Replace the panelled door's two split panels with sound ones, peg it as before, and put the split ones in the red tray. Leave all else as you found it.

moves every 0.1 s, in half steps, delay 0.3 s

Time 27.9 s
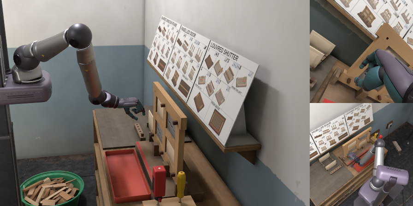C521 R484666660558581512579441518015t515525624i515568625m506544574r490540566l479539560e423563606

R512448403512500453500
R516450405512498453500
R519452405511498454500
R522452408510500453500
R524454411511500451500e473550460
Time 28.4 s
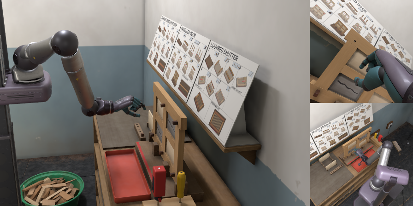C521 R487653640581556518554417512015t515525624i515568625m506544574r490540566l479539560e413568592

R530456414511500451500
R536458422512500453500
R544460431511500454500
R545466448509500461500
R540474464507500468500
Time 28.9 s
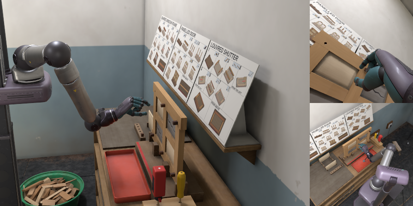C521 R494642622595524521523403505015t515525624i515568625m506544574r490540566l479539560e409578584

R527482480505500478500
R513490491
hold
hold
hold
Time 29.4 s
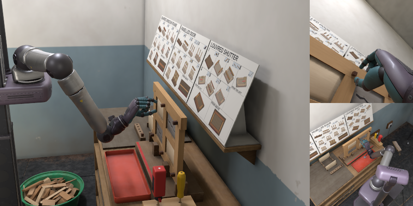C521 R502636614597502523502400500015t515525624i515568625m506544574r490540566l479539560e411587584

hold
hold
hold
R495496504
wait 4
R507500505t500501500i500498500
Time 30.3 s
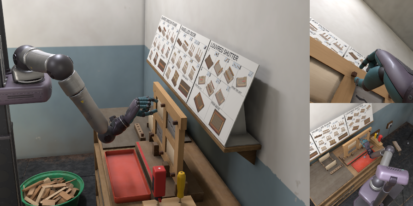C521 R502636614597502522502400500015t515525624i515568625m506544574r490540566l479539560e411587584

R518502509t500506499i501493498m500500498r500500499l500500499
R526502509t500501500i500498500m500499500r499500500l500500499
R529500509t500504499i500496499m500500499r500500499
R528500508t500499500i500501500m500500501r500500501l500500501
R522498507t500504499i500496499m500500499r500500499l500500499
R515498505t500498501i500501501m500500501r500500501l500500501
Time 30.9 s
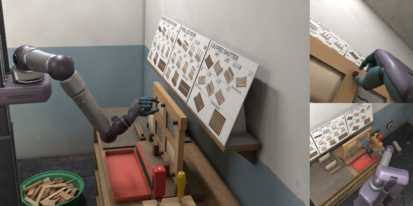C521 R506637615597502522502400500010t515529624i515564625m506543573r490540565l479539559e413589586

Rt500503500i500497500m500500499r500500499l500500499
Rt501507499i501492498m500500497r500500497l501500497
Rt500499501i500502501m500500501r500500501l501500500
Ri499505501
Ri499506501r500500502l500500502
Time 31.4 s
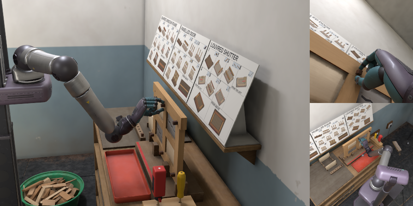C521 R509637616597502522502400500007t515531624i516562625m507543573r490540565l478539559e415590587

Rt500505500i500496500
hold
Rt500506500i501494500
Rt500505500i501494500
Rt500501499i500498499
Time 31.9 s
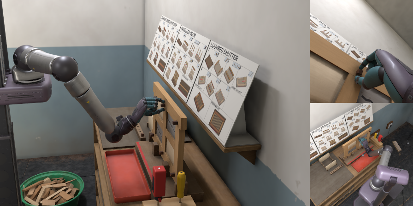C521 R509637616597502522502400500006t515532625i515563626m507543574r490540566l479539559e415590587

Rt501505498i501494498m500500499r500501499l500500499
Rt501509497i502490496m500500497r500500497l500500497
Rt501511496i502488496l501500497
R493498501m500500497r500500497l501501497
R483498499m500500497r500500497l501501498
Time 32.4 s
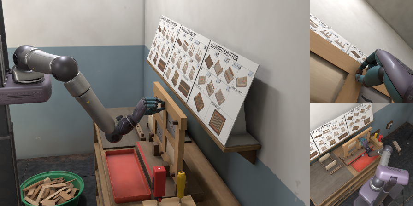C521 R509637616597502522502400500001t515536624i516560626m507544573r490540565l478539558e415590587

R472498495t501510497m500500497r500500497l501501498
R464498494m500500497r500500497l500500498
R458498494
R451498492m500500497r500501497l500500498e476492481
R443500491498500504500
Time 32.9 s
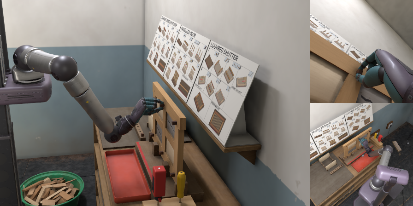C521 R506637615598502522502400500001t515536624i516559625m507544568r490540560l479540554e413589586

R429506500496498514500m500500497l500501498
R422514514495498528500
R429522537493498538500m500501498r499501499l500501499
R441526558492498543500
R461532578491496545500
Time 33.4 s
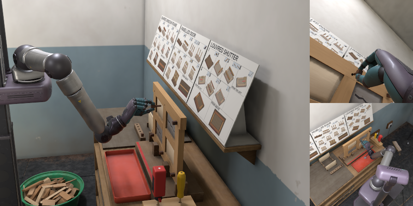C521 R496638614597506522506400501001t515536624i516559625m507544565r490541557l479541552e407583582

R477534593490496547500m500500499r500502499
R486536601490496547500e522448539
R489538604489496549500e526450543
R490538606490496547500
R491538607489494546500
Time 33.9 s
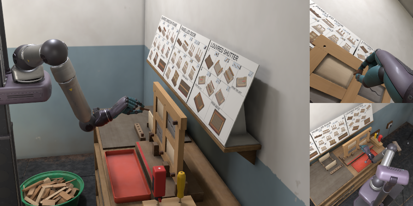C521 R486645628590537523536407507001t515536624i516559625m507545563r490543556l478541551e408570587

R494542607488496547500
R497544608488496547500
R501548609488498547500
R501550609488498547500
R505554611488500547500
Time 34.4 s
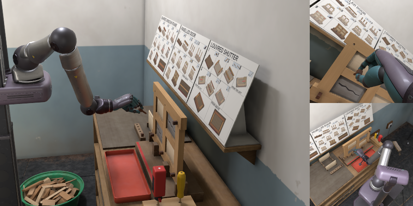C521 R484655649572567521565425515001t515536624i516559625m507545563r490543556l478541551e416562598

R507556610488500547500
R510558610488500547500
R508562609488500547500
R508568606488502547500
R506578600486502546500e541510635
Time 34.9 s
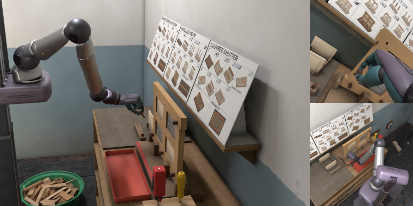C521 R485667672545588515586453521001t515536624i516559625m507545563r490543556l478541551e427557619

R504588588485502544500e537522636
R502592574485502541500
R501578557487502532500
R500558540491502523500
R498534520
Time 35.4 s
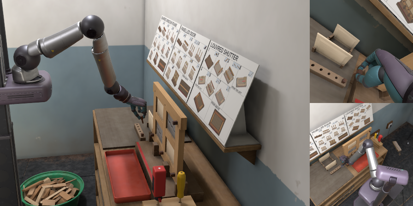C521 R485684692513599505596486523001t515536624i516559625m507545563r490543556l478541551e436560646

hold
hold
R499500498
hold
hold
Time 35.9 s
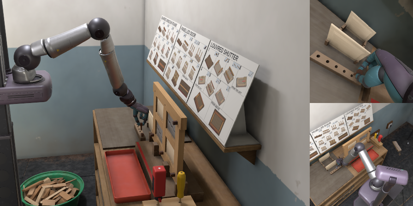C521 R485694699500600500597500523001t515536624i516559625m507545563r490543556l478541551e438563658

R499498498
hold
R500498494
hold
hold
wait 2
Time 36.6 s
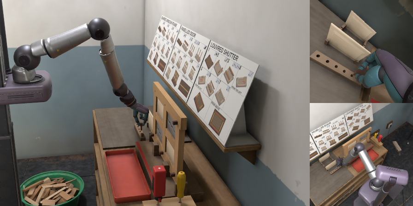C521 R485694698500600500597500523001t515536624i516559625m507545563r490543556l478541551e438563658

R496510498
R494520500
R494530500
R497530500
R497532500
R499532498
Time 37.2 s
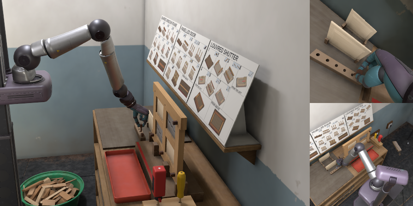C521 R485698698500600500597500523001t515536624i516559625m507545563r490543556l478541551e439565658

R499536498
R499534498
R499524498
hold
hold
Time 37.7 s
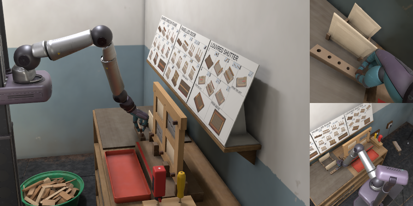C521 R485705698500600500597500523001t515536624i516559625m507545563r490543556l478541551e441572657

hold
hold
hold
Rt501505499i501494499
Rt500499500i500499500
Rt500498500i500502500
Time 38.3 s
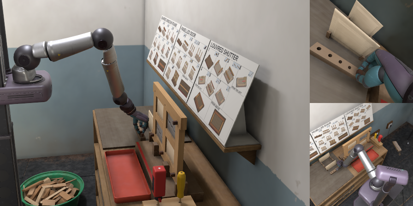C521 R485706698500600500597500523001t515536624i516559625m507545563r490543556l478541551e441574657

Rt500496500i499504500
Rt500492500i499508500m500500502r500499502l500499501
Ri499509500m500499507r500496503l501497503
Ri500509500m500499505r500499505l501498505
Ri500502500m500498505r500499503
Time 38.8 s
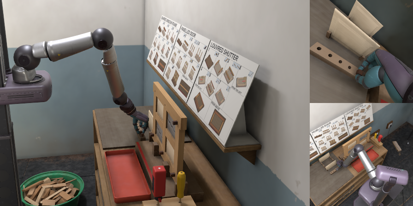C521 R485706698500600500597500523011t515529624i515565625m507545564r490542557l478541552e441574657

Ri500499500m499498504r500501505
Rm499500505l500500502
hold
R499496498r500500502l500500502
R499486498m500501501
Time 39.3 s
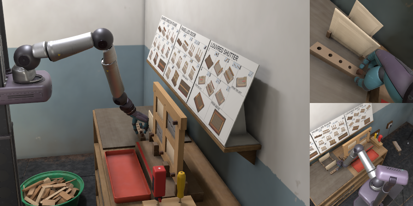C521 R485706698500600500597500523014t515526624i515569625m506542572r490541564l479539557e441574657

R499468498l501500502
R497444487500500494500r500499501e488456479
R497420466500500484500l500500501
R497408437502498475500
R498406415506498466500
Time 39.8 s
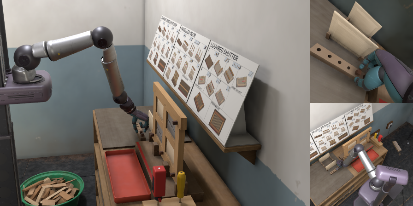C521 R485700697502600500597498523015t515526624i515569625m506543574r490541566l479539559e440570657

R501416397507498462500
R505428385509500461500
R509440377510502460500e463502361
R510446373510502460500e457512360
R511450370510502460500e450518364
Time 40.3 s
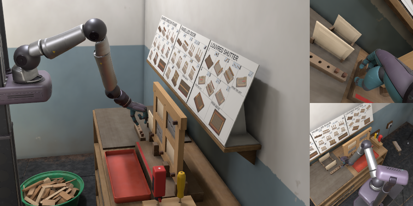C521 R486684681523597503595477523015t515526624i515569625m506543574r490540566l478539560e435560635

R511452370509502461500
R509452372509502461500
R512452372509502461500
R512452372509500461500
R513454371508500459500
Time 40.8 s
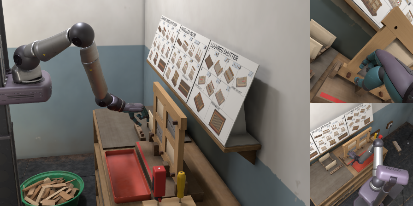C521 R490673655549587508585451520015t515526624i515569625m506543574r490540566l478539560e425562609

R515454372509500458500e441530421
R517454372509500458500e445534429
R519454374509498458500e450538438
R522454374508498459500e459540448
R523456376508496459500e464544455
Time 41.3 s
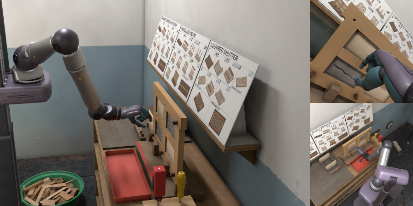C521 R495662626573567513565425515015t515526624i515568625m506543574r490540566l478539560e413567592

R526454376508496459500
R526456376508496459500
R526454376509496458500
R527454377509496458500
R527454377509496458500
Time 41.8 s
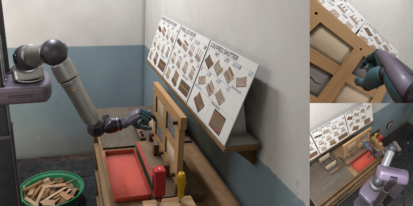C521 R501652602588545518543411512015t515526624i515568625m506543574r490540566l478539560e405576583

R529454383510498460500
R533454391512500461500
R533456409513500466500
R531462432511502472500
R522472458507502481500
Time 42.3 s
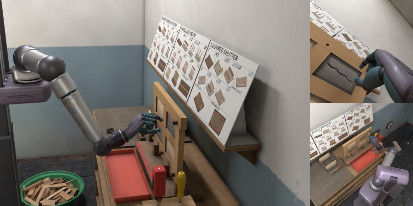C521 R508641575596514523513401505015t515526624i515568625m506543574r490540566l478539560e405592579

R512484480
hold
hold
R498496501502502499500
hold
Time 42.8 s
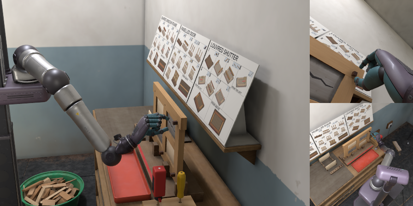C521 R512637568597503523502400501015t515526624i515568625m506543574r490540566l478539560e407602581

hold
R505498503496500498500i500498500
R514500507490500498500t500504499i500495499r500500499l501500499
R525500511487500498500t500503500i500497500r500500501l501500500
R530500511489500496500t500503499i500497499r500500499
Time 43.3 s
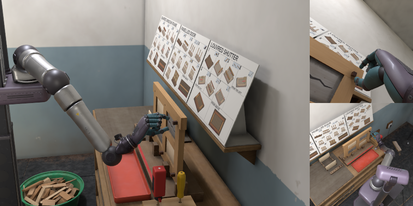C521 R513636568597502522502400501014t515526624i515568625m506543574r490540566l478539560e407602581

R532498510493500498500t500500501i500500501r500500501
R528498508t500502500i500497500r500500499
R518496506t500500501i500500501r500500501
hold
Ri500501500
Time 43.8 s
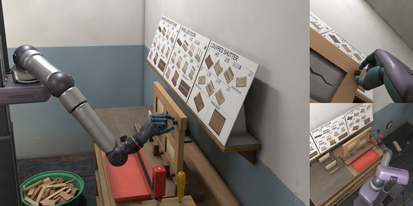C521 R519637569597502523500400507009t515530624i516564626m506543574r490540566l479539560e412606585

hold
hold
hold
R497498503
R497498505
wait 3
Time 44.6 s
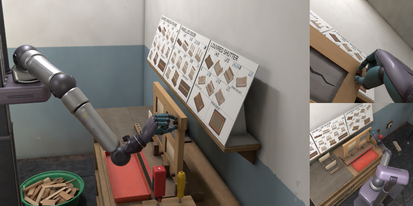C521 R520637570597502522500400507010t515529625i516565626m506544574r490540567l479539560e412607586

hold
Rt500506500i500495500
hold
Rt500506500i500494500
Rt500505500i501494500
Rt500502499i500497499r500500499
Rt500506497i501493497m500500499r500500498l500500499
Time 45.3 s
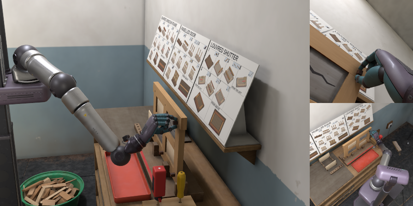C521 R520637570597502522500400507003t515534625i516560626m506544574r490540567l479539560e412607586

Rt501510496i502489496m500500497r500500497l500500497
Rt501512496i502488496r500500497
R490498501m500500497r500500497l501500497e491500492
R479498497m500500497r500500497
R466498494m500500497r500500497l501501498
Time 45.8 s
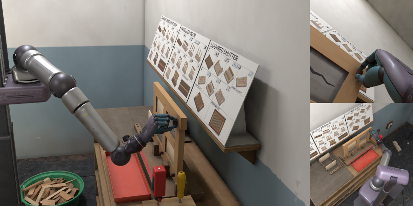C521 R520637570597502522500400507001t515536624i516559626m506544572r490540564l479539558e412607586

R459498492m500500497r500500497l500500498
R454498492
R448498492m500500497r500501497l500500498
R436504505498500504500
R421514530496498511500m500500497
